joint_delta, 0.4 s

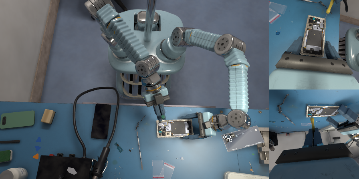R joints -46 17 -11 96 -41 31 36, 573 39 98, 74 30 -60, -38 93 0, 8. L joints 13 32 18 65 19 81 92, 601 156 23, 4 -74 -67, -100 -6 0, 77. Torso joints 245. Camera 754 -78 930, -34 0 -94, -3 100 1

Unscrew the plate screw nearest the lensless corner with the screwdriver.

R323651371364356792918492 L501500500500501501499490
